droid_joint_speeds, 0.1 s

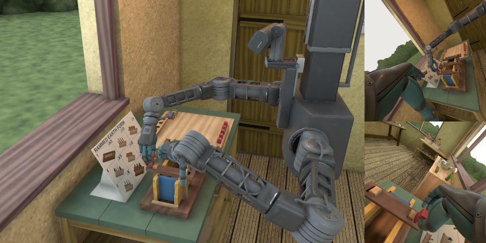R joints 84 26 -86 67 111 -63 -44, 625 -50 222, -4 -1 -100, 18 98 -2, 33, tips 15 23 124, 24 71 125, 6 71 125, -10 41 63. L joints 95 85 -73 107 128 -68 -37, 470 328 433, 13 -23 -96, -48 84 -26, 96, tips 15 12 123, 21 -106 124, 4 -106 125, -13 -107 122. Torso joints 398. Base. Camera 339 1294 1104, 10 -88 -46, -99 -12 0

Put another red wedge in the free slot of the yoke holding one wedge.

[0.13, 0.14, 0.08, 0.20, -0.02, -0.13, 0.20, 0.66, 0.000, 0.000, 0.000, 0.000, 0.000, 0.000, 0.000, 0.000, 0.000, 0.000, -0.005, 0.011, 0.00, 0.01, 0.00, 0.01, 0.00, 0.00, 0.00, 0.00, 0.000, 0.000, 0.000, 0.000, 0.000, 0.000, 0.000, 0.000, 0.000, 0.000, 0.000, 0.000, 0.000, 0.000, 0.000, 0.00]
